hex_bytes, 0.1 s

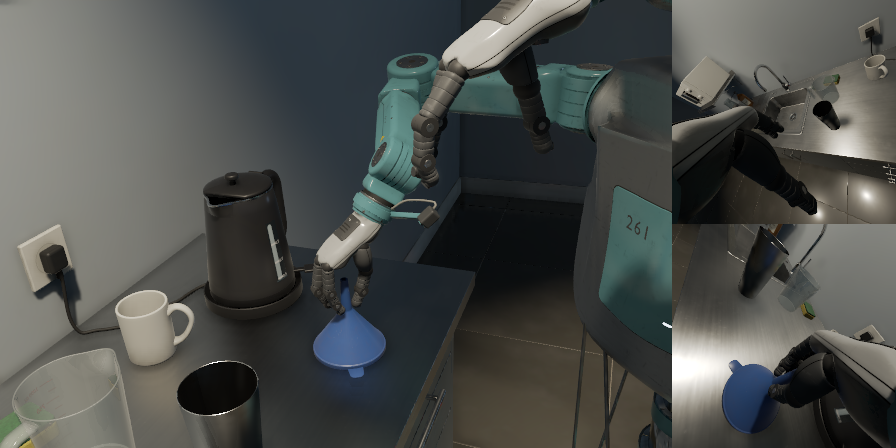R -24 514 797, 0 100 0, -92 0 -40, 14, tips 15 31 124, 21 60 126, 4 60 126. L 114 183 501, 0 100 0, 93 0 36, 96, tips 15 12 123, 21 -106 124, 4 -106 125. Camera 600, -3 43 90, 100 8 0

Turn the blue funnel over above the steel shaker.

8008047DC800800800FFF8007D98028008248028008258028117EC80D8008008000008007C080D80084080D80084D800
